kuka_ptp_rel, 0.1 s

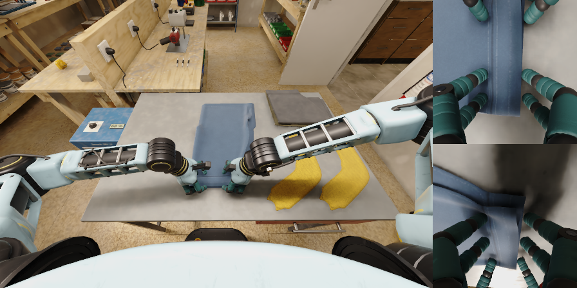R joints 104 39 -127 132 -109 43 98, 324 -48 142, 6 34 -94, -100 2 -6, 44, tips 19 -29 131, 19 31 131, -19 29 131, -19 -29 131. L joints 59 51 -84 134 63 -70 82, 323 62 142, 6 -34 -94, -100 -2 -6, 41, tips 19 28 131, 19 -29 131, -19 -32 131, -19 32 131. Torso joints 693. Base. Head 0 55. Camera 123 0 662, 57 0 -82, 0 -100 0

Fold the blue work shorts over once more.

R: GRIP(26.3)
R: SET_thumb({thumb_x 0.0, thumb_y 0.9, thumb_z 0.0})
R: SET_middle({middle_x 0.0, middle_y -1.2, middle_z 0.0})
R: SET_ring({ring_x 0.0, ring_y 1.2, ring_z 0.0})
L: PTP_REL {A1 0.01, A2 -0.02, A3 0.01, A4 -0.06, A5 0.05, A6 0.00, A7 -0.04}
L: GRIP(30.6)
L: SET_thumb({thumb_x 0.0, thumb_y -1.2, thumb_z 0.0})
L: SET_index({index_x 0.0, index_y 1.2, index_z 0.0})
